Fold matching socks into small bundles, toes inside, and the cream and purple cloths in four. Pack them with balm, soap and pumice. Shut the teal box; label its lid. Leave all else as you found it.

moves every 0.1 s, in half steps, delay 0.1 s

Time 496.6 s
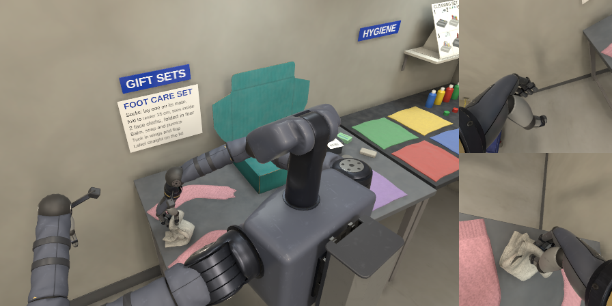C535 R436734469535594500406535501004t516542622i521561625m504561625r488556622l472558609e517653479 L372683413500600500568500427060t515490624i521416626m504415625r487415622l472413609e408660322

R494510504499506497500e494518490
R491510505501506498500e495516488
R493510505501506498500e492518489
R494508504e497516492
R496506503501504498500e493514492
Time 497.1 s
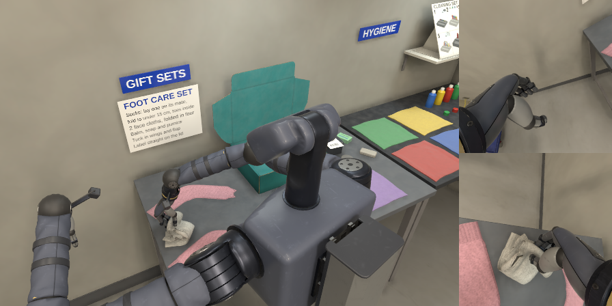C535 R434736470537593498407537505004t516542622i521561625m504561625r488556622l472558609e515658477 L372683413500600500568500427060t515490624i521416626m504415625r487415622l472413609e408660321

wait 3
R500500500
hold
hold
R497498501
Rt501511496e499510497
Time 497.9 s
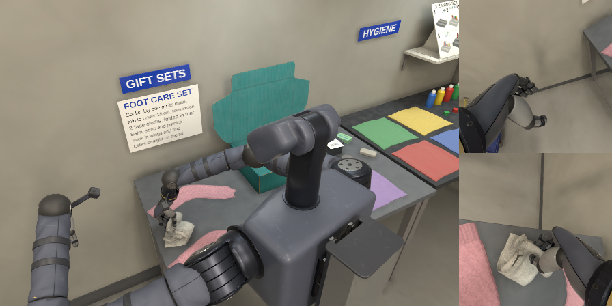C535 R433737470537593498408537507004t516542622i521561625m504561625r488556622l472558609e514660476 L372683413500600500568500427060t515490624i521416626m504415625r487415622l472413609e408660322

R496498500t500505498i500493498m500497499r500501500l500501500
R496498500t499494501i500499500m500501500r500506500l500506500e498510495
R496498500t499489502i500503500m500503500r500508500l500508500e498512495
R496498500t499486502i500506500m500506501r500509500l500508500e500512496
R496496500500498500500t499487502i500507501m500506501l500506500e498510495
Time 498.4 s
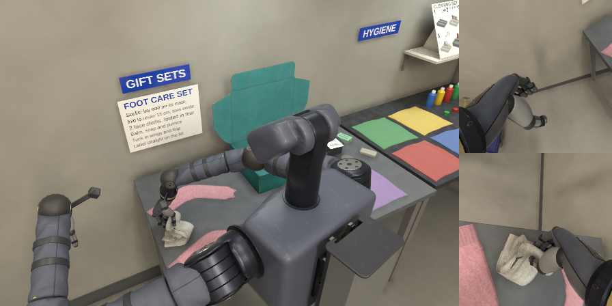C535 R432736470537593497408537507010t515536623i521561625m504562625r488561622l472563609e514662474 L372683413500600500568500427060t515490624i521416626m504415625r487415622l472413609e408660322

R497498501t500492500i500505500m500505500r500505500l500505500
R496498503t500496500i500504500m500504500r500504500l500505500
R496498503t500497500i500504500m500504500r500504500l500505500e497492496
R497496501t500496500i500505500m500505500r500505500l500505500e492482498
R496496503t500495500i500505500m500505500r500505500l500505500e495486497
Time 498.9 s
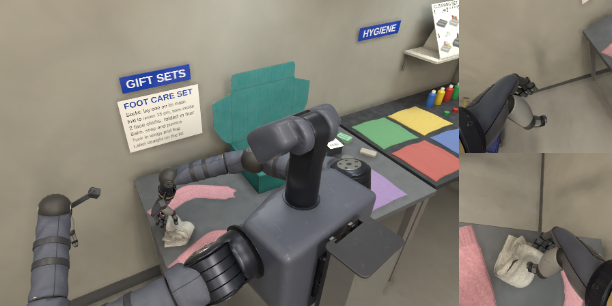C535 R431736471537593498407537506031t515524624i521570625m504570625r487570622l472572609e513663473 L372683413500600500568500427060t515490624i521416626m504415625r487415622l472413609e408660322

R499498502499502502500t500495500i500505500m500505500r500506500l500505500e499492502
hold
R502500501500500500500r500502500
R500500500
hold
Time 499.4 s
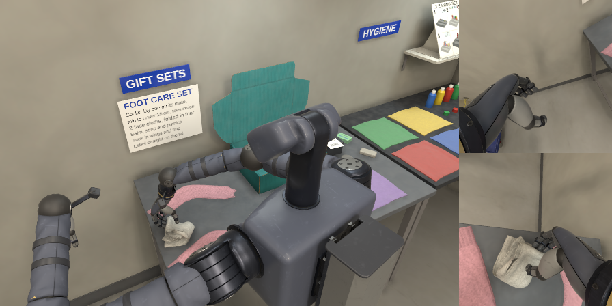C535 R431735471537593497407537507043t514518624i521576625m504576625r487577622l472578609e512661473 L372683413500600500568500427060t515490624i521416626m504415625r487415622l472413609e408660321

hold
hold
R496492498499500502500t501494500i500506500m500506500r500506500l500506500
R490484497500502504500t501492500i500508500m500508500r500508500l500508500e499498502
R485474499502504505500i500507500e502502501
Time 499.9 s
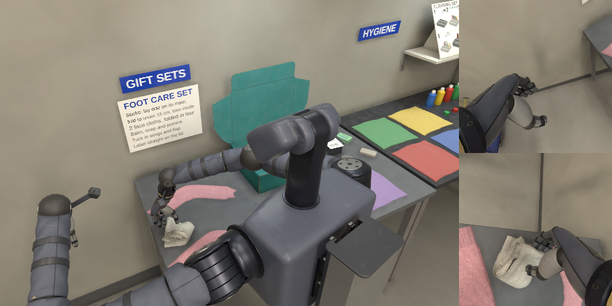C535 R430735471537593497407537506046t515517624i521577625m504577625r487578622l472580609e512661473 L372683413500600500568500427060t515490624i521416626m504415625r487415622l472413609e408660321

R484468501501506507500t500496500
R491462505502508510500
R500458513503512512500
R514454522502518514500e539482543
R525452530502522514500
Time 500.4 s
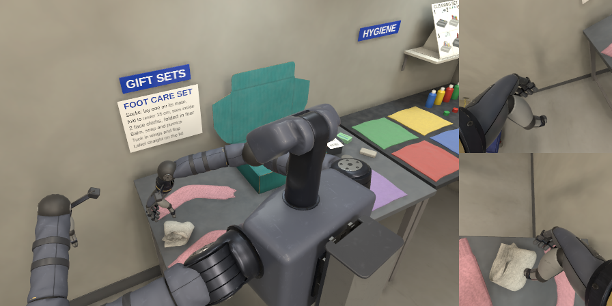C535 R427726472528596497405528514059t515510624i521584625m504584625r487585622l472586609e515657477 L372683413500600500568500427060t515490624i521416626m504415625r487415622l472413609e408660321

R533458536502522514500
R537466538503522512500
R536480535504522511500
R533490536504520511500
R533498538503520508500
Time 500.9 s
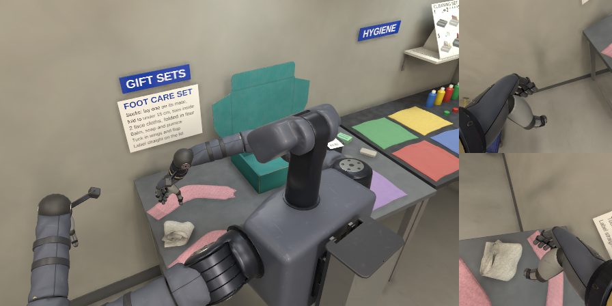C535 R435716481514599495407515535059t515509624i521584625m504584625r487585622l472586609e530652489 L372682413500600500568500427060t515490624i521416626m504415625r487415622l472413609e408660322

R533500538502520505500
R534502539503520504500
R534502539505522504500
R536504540505520504500
R537506543505520504500
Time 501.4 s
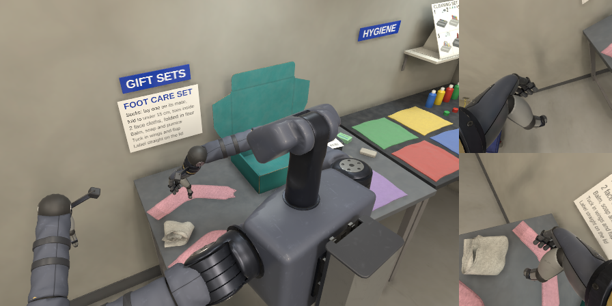C535 R444716492507600496416508553059t515509624i521584625m504584625r487585622l472586609e540651495 L372683413500600500568500427060t515490624i521416626m504415625r487415622l472413609e408660322

R537508543505520504500
R537510543502520505500
R533510536502516505500
R527510531503514504500
R520508523502510501500
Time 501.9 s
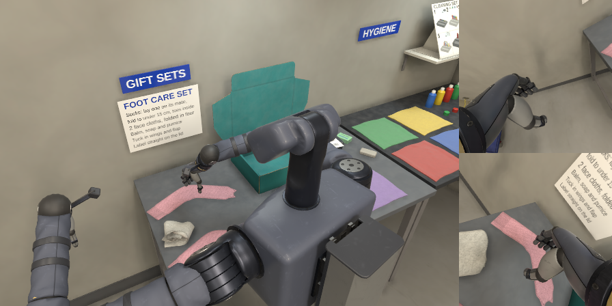C535 R454718504501600499426502568059t515509624i521584625m504584625r487585622l472586609e550652499 L372683413500600500568500427060t515490624i521416626m504415625r487415622l472413609e408660322

R514506516502508501500
R507502508
hold
hold
R503500504t500505500i500496500m500496500r500496500l500496500 L502502510t500494500i500504500m500504500r500504500l500503500
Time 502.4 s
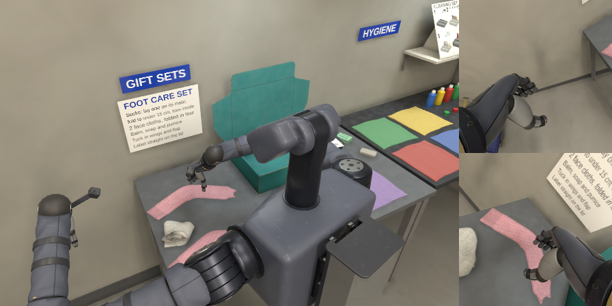C535 R457719508500600500431500572059t515509624i521584625m504584625r487585622l472586609e553653499 L372683413500600500568500427060t515490624i521416626m504415625r487415622l472413609e408660322

R506500505500502500500t500506500i500495500m500495500r500495500l500495500 L504504524m500505500r500505500l500509500
R510502507500506500500i500495500m500495500r500495500 L505508536500502500500t500494500i500505500m500505500r500505500l500504500
R512504508500508500500t500504500i500495500m500495500r500495500l500496500 L508510544t500496500i500505500m500505500r500505500l500503499
R513504511500508500500t500504500i500496500m500496500r500496500l500496500 L509514554500502500500t500497500i500505500m500505500r500504500l500502500
R514502511500508500500t500504500m500499500 L514516562t500496500i500502500m500501500r500503500l500503500
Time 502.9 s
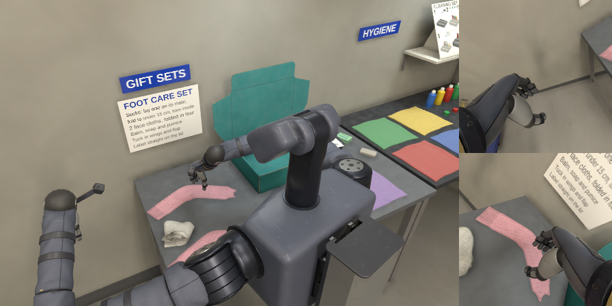C535 R459720509500600500434500575048t515515625i521578625m504578625r487579622l472581609e554653500 L373684421500600500568500426048t515484624i521421626m504421625r487421622l472419609e406665329

R516504512500510500500t500502500m500499500 L516520572500502500500t500499500i500502500m500502500
R520506514500512500500t500506499i500496499m500498499 L518524578500504500500t501494499i500504499m500502499
R519508516500512500500t499500500i500499500m500499500 L519526579t500501500i500501500m500501500
R519508516500512500500t500499500 L522526578499502502500t500501500
R519508516500514500500i500502500 L525526577499504502500
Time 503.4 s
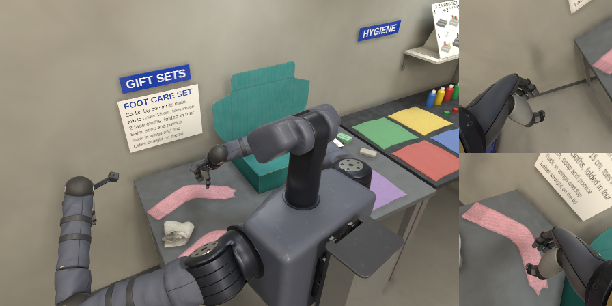C535 R463721513500600500441500581038t515521624i521573625m504575625r487576622l472578609e557654500 L377690441500600500566500425038t515479624i521426625m504425625r487424622l472422609e405673349

R517508515500514500500i500501500 L526528575502504501500
R517510515500512500500 L527530571
R515510514500512500500 L529530568500502500500
R515510514500512500500 L530528566500504500500
R515508514500512500500 L531532564502504501500
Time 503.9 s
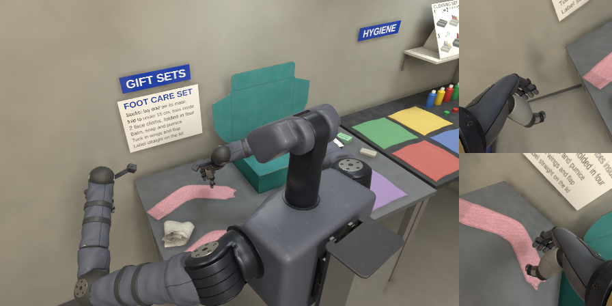C535 R468724517500600500452500588042t515519624i521575625m504575625r487576622l472578609e559656500 L385698461500600499564499423042t515481624i521425626m504424625r487424622l472422609e408678367

R514510511500512500500 L535534561502504501500
R514510511501512498500 L537532560
R514512513501512498500 L542532560502504501500
R513514515502510501500 L545534562e525508545
R513514515502510501500 L548538561502504501500
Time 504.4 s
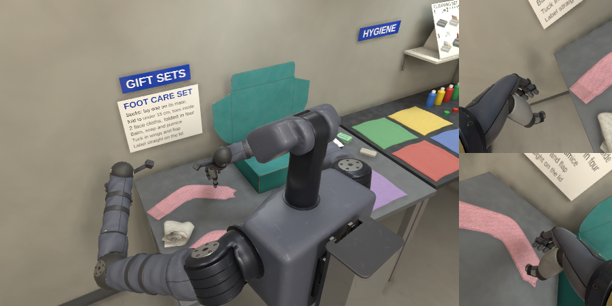C535 R472726521500600500462500593042t515519624i521575625m504575625r487576622l472578609e560657500 L394707479500600500561500420042t515481624i521425626m504424625r487424622l472422609e415681382

R513514515502512501500 L549538559
R512516512500512500500 L549540555502504501500
R510516512500510500500 L547542550
R508518511502510501500 L542544543502504501500
R507518508502510501500 L535546537
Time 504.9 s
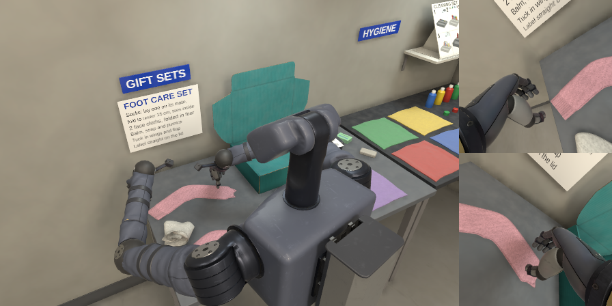C535 R475731525499600501472499596042t515519624i521575625m504575625r487576622l472578609e561659500 L408719495500600501558501418042t515481624i521425626m504424625r487424622l472422609e423684395

R505520503500508500500 L529548527502502501500
R504520502500506500500 L523548520
R504520502 L517546515
R502518501 L513542511
R502516501 L508538506
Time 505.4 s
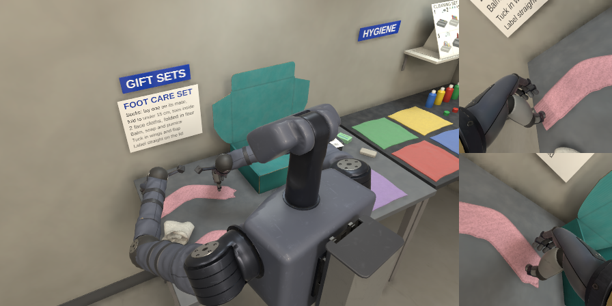C535 R477736527499600501479498598042t515519624i521575625m504575625r487576622l472578609e560663499 L415732503499600502556502417042t515481624i521425626m504424625r487424622l472422609e431688401

R500514500 L507532504
R501512498 L505524503
R501510498 L502518501
L500510500
hold
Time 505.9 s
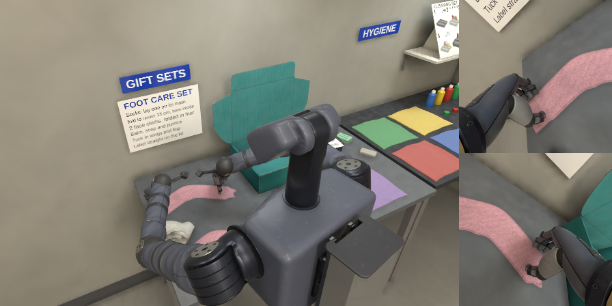C535 R477740527499600502479498598042t515519624i521575625m504575625r487576622l472578609e559664499 L417740504499600502556502417042t515481624i521425626m504424625r487424622l472422609e434690402

hold
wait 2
R500504500 L500504500
R498512499 L500512500499502502500
R499518497501500498500 L500518500
R499518497 L501518503
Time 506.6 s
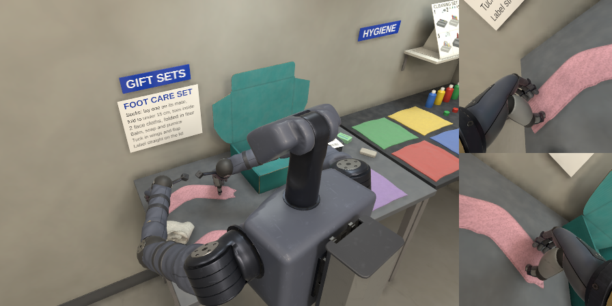C535 R477742526499600502479498598042t515519624i521575625m504575625r487576622l472578609e559665498 L417742504499600502556502417042t515481624i521425626m504424625r487424622l472422609e435691402

R498516499 L501516503
R500514500 L499512502
R501508498 L498508499
hold
hold
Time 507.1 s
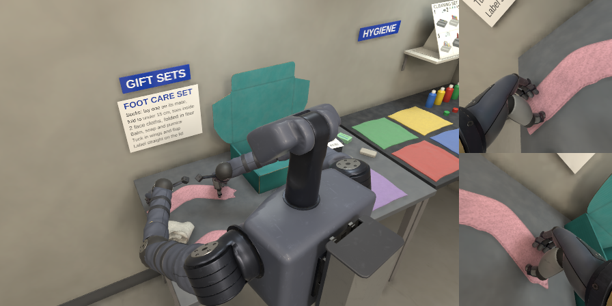C535 R476746526500600502479498598042t515519624i521575625m504575625r487576622l472578609e557667498 L417746504499600502556502417042t515481624i521425626m504424625r487424622l472422609e436691403

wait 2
R500502500t499499500 L500502500
R500504500 L500504500
R500506500 L500504500
L500506500498500499500
R502508501
L500508500
Lt500501501
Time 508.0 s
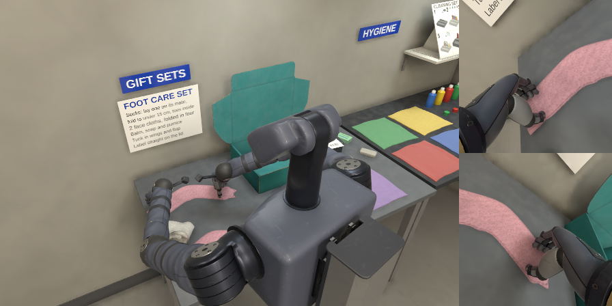C535 R476746526500600502479498598042t515518624i521575625m504575625r487576622l472578609e557667497 L417746504499600501556502417042t515481624i521425626m504424625r487424622l472422609e437691403

R500510500 Lm501500500
L500510500
Ri500499500m501499500r500499500 Lt500500501i501501500m500501500r500501500
Rt501504500i500498500r500494500l500494500 Lt500495499i500503499r500507500l500506500
Rt501512498i500494499m500497499 Lt501487497i500507499m500504499l500507500
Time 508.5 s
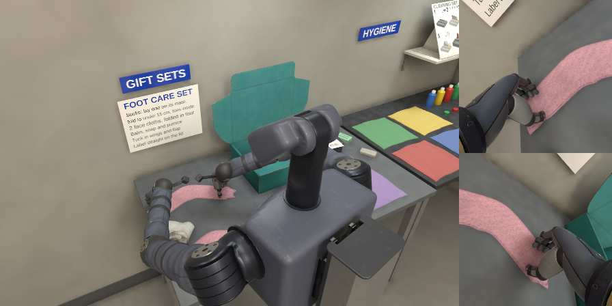C535 R476746526500600502479498598042t515519624i521575625m504575625r487576622l472578609e557667497 L417746504499600501556502417041t515481625i521425626m504425625r487424622l472422609e437691403

Rt502519496i500490498m500495499r500495500 Lt502481496i499509499m500505499
Rt502519496i500490498m500494499r500497500l500498500 Lt501488497i500506499r500502500l500503500
Rt501513497i500492499m500495499r500497500l500497500 Lt501489498i500507499m500505500r500503500l500503500
Rt500505499m500496500r500496500l500496500 L501510498t500497500i500504500r500504500l500504500
R501508498t500503500i500496500m500496500r500495500l501495500 Lr500504500
